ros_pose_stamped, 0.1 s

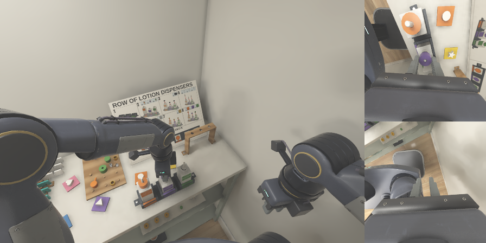R 169 -271 240, 0 0 -100, 0 -100 0, 20. L 379 -7 120, 0 0 -100, 100 -7 0, 32. Base. Camera 52 -15 697, 71 -12 -69, -17 -98 0
right_pose: {position: {x: 0.1692, y: -0.2706, z: 0.2397}, orientation: {x: 1.000, y: -0.002, z: -0.001, w: 0.000}}
right_gripper: {position: 0.0199}
left_pose: {position: {x: 0.3790, y: -0.0065, z: 0.1200}, orientation: {x: -0.730, y: -0.683, z: 0.002, w: 0.001}}
left_gripper: {position: 0.0316}
base: {forward: 0.0000, left: 0.0000, turn_left: 0.000}

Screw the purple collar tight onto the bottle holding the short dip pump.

right_pose: {position: {x: 0.1690, y: -0.2707, z: 0.2397}, orientation: {x: 1.000, y: -0.002, z: -0.001, w: 0.001}}
left_pose: {position: {x: 0.3789, y: -0.0062, z: 0.1095}, orientation: {x: -0.730, y: -0.684, z: 0.002, w: 0.001}}
left_gripper: {position: 0.0210}
base: {forward: 0.0001, left: -0.0001, turn_left: 0.000}
